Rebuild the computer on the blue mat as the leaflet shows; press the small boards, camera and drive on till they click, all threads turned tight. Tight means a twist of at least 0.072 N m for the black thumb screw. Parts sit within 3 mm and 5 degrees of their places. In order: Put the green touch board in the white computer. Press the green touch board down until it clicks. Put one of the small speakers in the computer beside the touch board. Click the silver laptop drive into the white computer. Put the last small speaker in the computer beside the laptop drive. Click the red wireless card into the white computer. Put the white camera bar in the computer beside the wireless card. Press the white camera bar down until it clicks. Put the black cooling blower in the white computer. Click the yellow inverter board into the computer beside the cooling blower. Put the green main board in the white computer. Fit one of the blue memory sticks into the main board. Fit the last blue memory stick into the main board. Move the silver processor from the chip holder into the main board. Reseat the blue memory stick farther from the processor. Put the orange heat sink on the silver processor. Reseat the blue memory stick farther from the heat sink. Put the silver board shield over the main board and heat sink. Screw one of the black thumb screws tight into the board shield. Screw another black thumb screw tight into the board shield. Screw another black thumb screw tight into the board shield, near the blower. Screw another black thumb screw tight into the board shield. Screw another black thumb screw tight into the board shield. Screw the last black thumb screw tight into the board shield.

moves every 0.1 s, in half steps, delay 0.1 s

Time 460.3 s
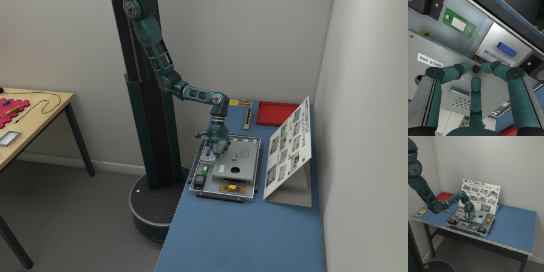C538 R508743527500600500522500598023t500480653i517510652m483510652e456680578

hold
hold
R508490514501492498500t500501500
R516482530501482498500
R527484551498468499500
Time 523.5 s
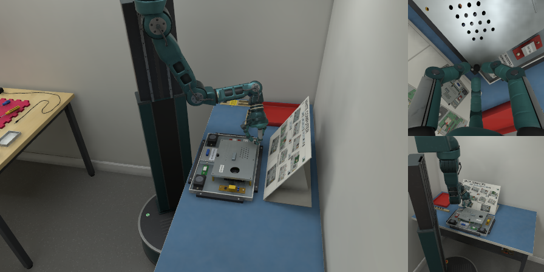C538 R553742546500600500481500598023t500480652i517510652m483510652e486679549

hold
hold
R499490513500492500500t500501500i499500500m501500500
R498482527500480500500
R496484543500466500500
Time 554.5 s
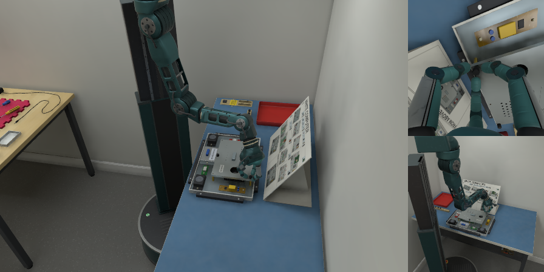C538 R541746490499600500445499583023t500480652i517510652m483510652e473682534

Rt500505500i496498500
R500500500500504500500t500504500i496498500
R499500502500536500500i496498500
R499502502500572500500t500503498i496498498m505497498
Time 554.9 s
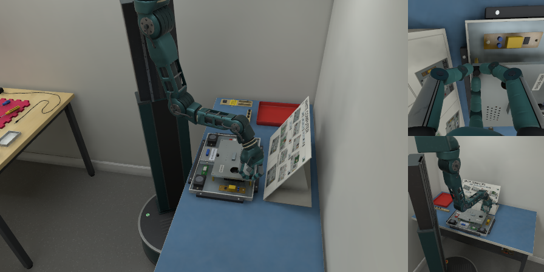C538 R541746490500600500429500570016t500486652i513508652m483510652e471683534

R500502500500598500500t500508496i492495495m510494496
R500502500500612500500t500512493i487492491m515491492
R502500501500618500500t500513494i487492492m513493493
R502498501499622502500t500512494
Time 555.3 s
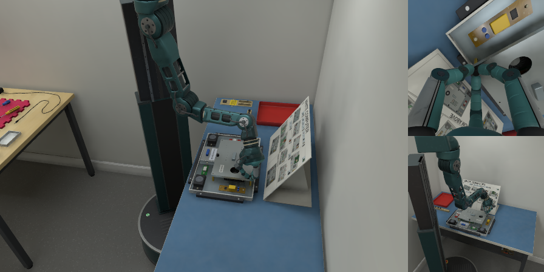C538 R541746490500600501482499598008t500488652i511506651m489506650e478681533

R502498501499624502500
R501498503499624502500
R502498501502622501500t500508496i492495495m506496496
R504498501502622501500t500502499i498499499m502499499
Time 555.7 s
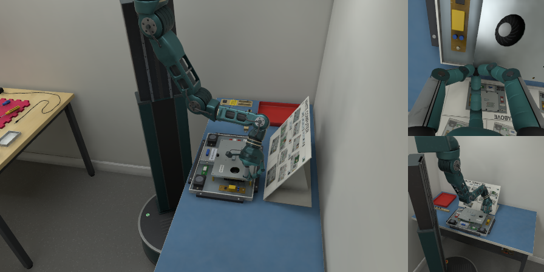C538 R541746490501600500563500577008t500488652i511506651m490506649e492675528

R501498503502594501500t500499500i501500500m499500500
R500500506503508503500m497502501
R498500510503428503500t500500499i500500499m496502501
R497500507502386501500t500499499m496502501
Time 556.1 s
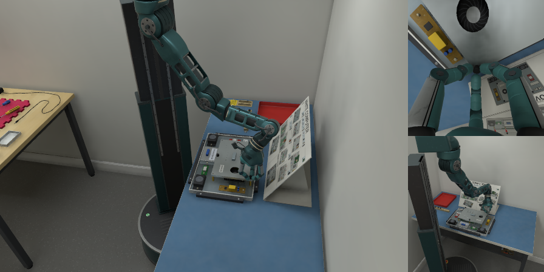C538 R542746489501600499594500534012t500485653i514508652m490506649e500669522

R496500505500378500500t500498499i502501500
R497500501500376500500i501501500m499500500
R498500499500376500500m501499500
R498502499500376500500
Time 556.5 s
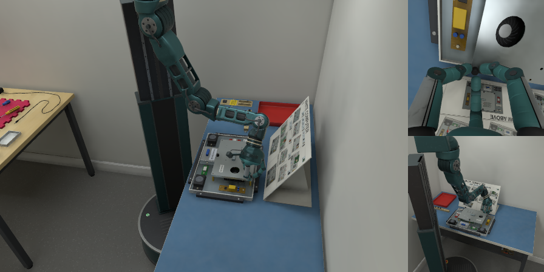C538 R541746490500600500540500592016t500483652i514508651m486508650e488677530

R498502499500378500500t500498501i501501501m499501501
R500500500499386497500t500497501i502501501m497502502
R500498500499396497500t500500501
R498500499499424497500t500505500i498499501m501499502
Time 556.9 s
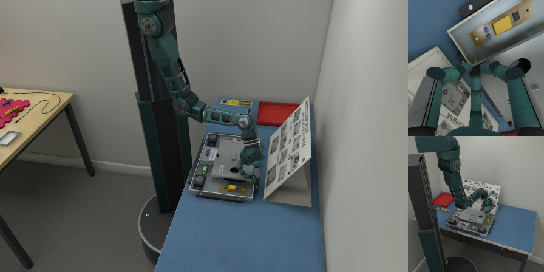C538 R541746490499600501458499591018t500482652i515509651m486508651e475682533

R499500497499456497500t500505500
R501500498501488498500t500505500i497498501m503498501
R500502500500510500500t500501500i499500500m501500500
R500502500500542500500t500505498i494497497m506496497
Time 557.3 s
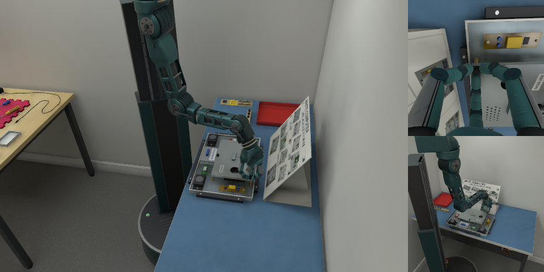C538 R541746490500600500428500570013t500486653i514508653m487508653e471683534

R499502502500576500500t500508496i490494494m509495494
R502502501500600500500m510494495
R502500501500614500500t500509496i490494495m509495495
R502500501500620500500t500510496i490494495m510494495
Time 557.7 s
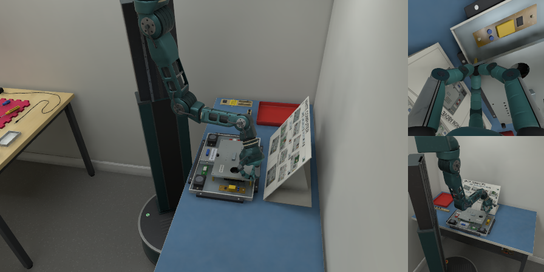C538 R541746490500600500467500594008t500487652i511506651m490506651e475682534

R502500501500624500500t500510495i489493494m510494494
R502500501501624503500t500511494i488493493m511493493
R502500501501622503500t500512493i487492492m512493492
R502500501502622501500t500507497i493496496m507496496
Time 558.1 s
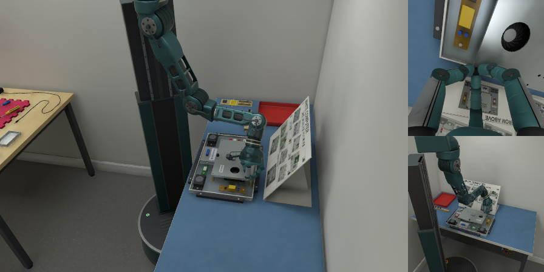C538 R541746490501600500549500587008t500488652i511506651m490506651e489676529

R501500503502622501500t500501500i499500500m501500500
R501498503502580501500t500499500i501500500m499501500
R500500506503490503500i500500499m497502501
R498502510504414501500t500499499i500500499m496502501
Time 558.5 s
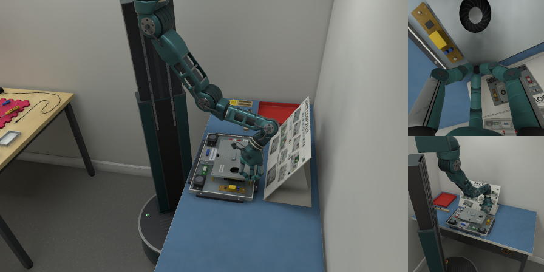C538 R541746489501600499596500529011t500485653i514508652m491505651e501669522

R497500507502382501500t500499499i501501499m496502500
R497500503500378500500t500495500i505503501m495503501
R498500499500376500500t500495500i504502501
R500502500500376500500m496502501
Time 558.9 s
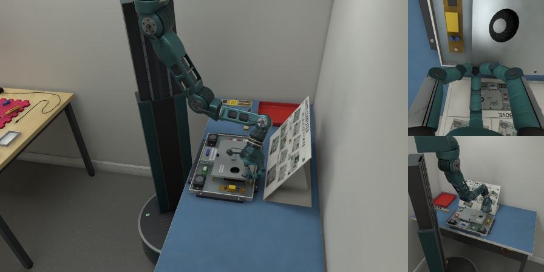C538 R541746490500600500555500584017t500483652i515508651m487508651e491676528

R500500500500376500500t500499500
R500500500499380497500
R498500499499388497500
R497500501499400497500t500503500i499499501
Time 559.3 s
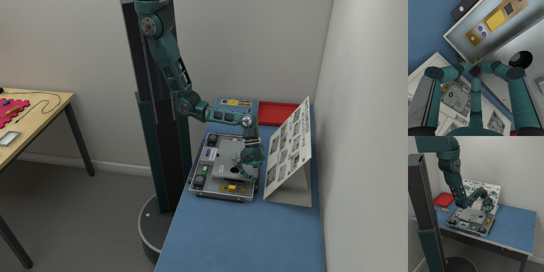C538 R542746490499600501472499596024t500479653i517510652m482510652e477681533

R498500499499430497500t500505500i497498500
R499500497499460497500t500505500i496498500
Rt500505500i496498500
Rt500504500i496498500
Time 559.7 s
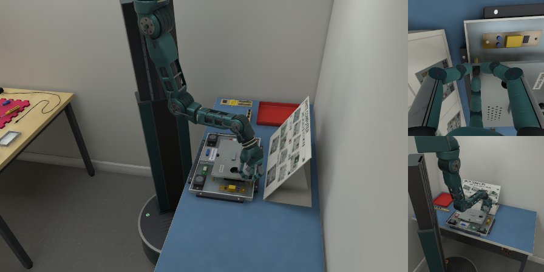C538 R541746490500600500428500570019t500484653i515509652m483510652e471683534

Rt500503499i497498499m503498499
Rt500506497i492495496m509495496
Rt500510494i487492492m515491493
R501502503502506501500t500508496i490494494m510494495
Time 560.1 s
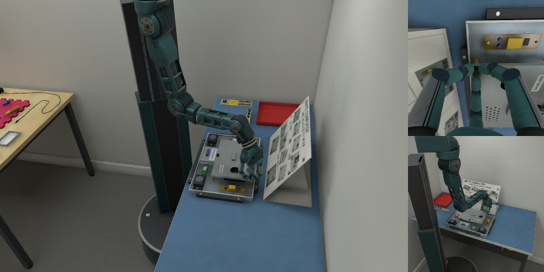C538 R541746490500600500427500568012t500487652i512507652m485508651e471683534

R501500503502520501500m506496497
R501500503500552500500t500508496i490494494m506496497
R501500503500582500500t500509495i488493493m508495496
R501500503500604500500t500510495i487492492m510494495
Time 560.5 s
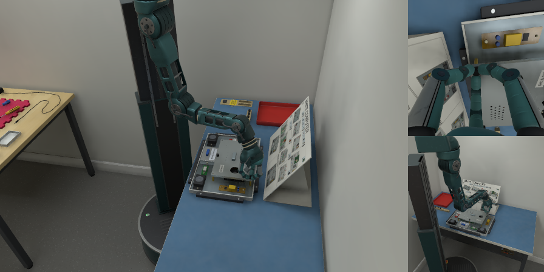C538 R541746490500600500439500579009t500488652i511506651m489506650e472682534

R501500503500616500500t500511494i486492491m510494494
R501500503499622502500
R501500503499624502500i487492492
R504500501499624502500
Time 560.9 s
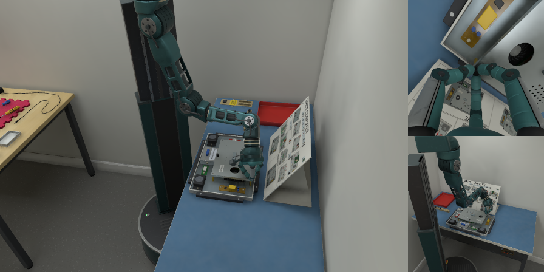C538 R541746490501600501512499599008t500488651i511506651m489506650e482679532

R504498501500622500500i488492493
R504498501502622501500t500505498i494496497m504497498
R504500501502624501500t500500499i500500501m500500501
R501500503501564503500t500500499i500500499m499501500
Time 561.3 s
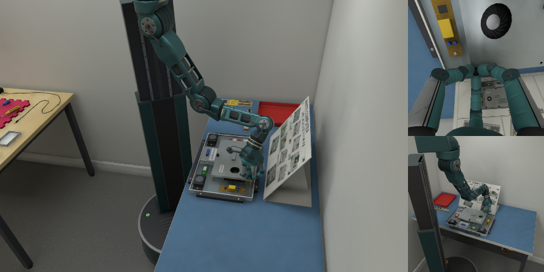C538 R541746489501600500583499556009t500487652i511506651m490506650e496672525

R499502508501472503500t500501499i500500499m497502501
R496502509501404503500t500501499i500500499m496502500
R495500507502382501500t500499499i502501500m496502500
R497500503500378500500i503502500m498501500
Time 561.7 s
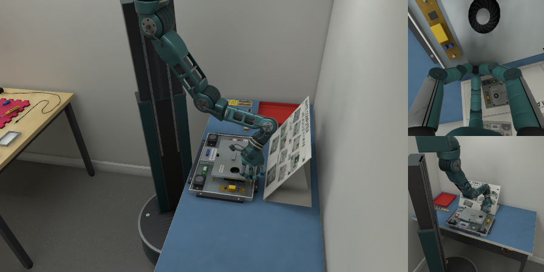C538 R542746490501600500582500557013t500484652i513507651m488507650e497672525

R498500499500376500500i502501500m501500500
R499500497498376499500t500500499
R499500497498378499500
R498500499498382499500t500498500i501501500m498501501
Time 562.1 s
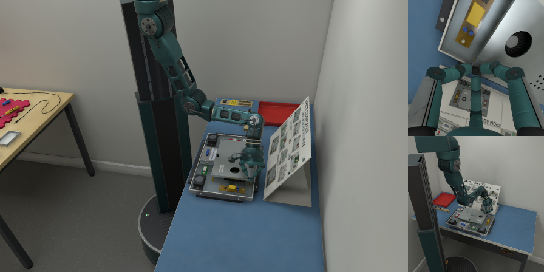C538 R541746490500600501510499600016t500483651i515509651m487507650e483679532

R498498499499390497500t500498501i501501501
R500498500499406497500t500501501i499500501m499501502
R501500498499436497500i498499501
R501500498499468497500t500504501i497498501m501499502
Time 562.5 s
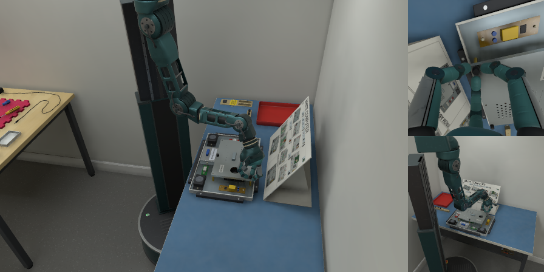C538 R541746490499600500438499578019t500482652i516509652m486508651e472682534

R499500497501496498500t500504501i497498501m503498501
R500500500501522498500t500502500i499499500m501499500
R500502500500558500500t500503498i495497497m505497497
R501502503502588501500t500507496i490494494m510494494
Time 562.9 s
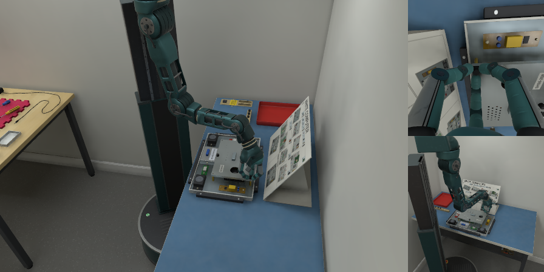C538 R541746490500600500432500573012t500486653i513507653m487507653e471683534

R502502501500606500500t500512494i485491491m514492491
R502500501499616502500t500511494i486492492
R502500501499622502500
R502500501499622502500m511493493
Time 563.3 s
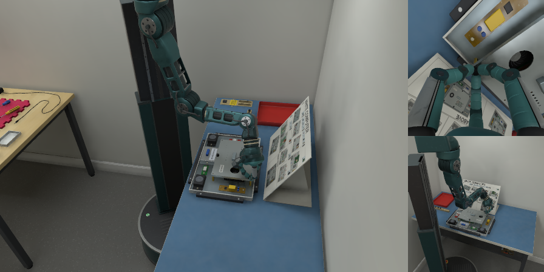C538 R541746490500600501495499600008t500487652i510506651m490506650e479680533

R502498501499624502500
R500498500502624501500t500509496i489493494m510494495
R500498500502622501500t500504498i495497498m504497498
R500498500502616501500t500499500i501500500m499500500
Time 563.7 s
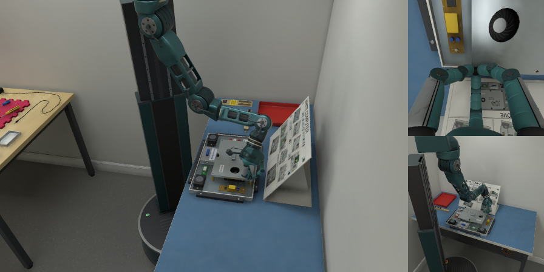C538 R541746490501600500573500569008t500487651i510506651m490506650e494674527

R499500502501544503500
R497502507503454503500t500500499i500500499m497502500
R498500506502394501500t500498500i501501499m497502500
R499500504502378501500t500497500i502501500m497502500
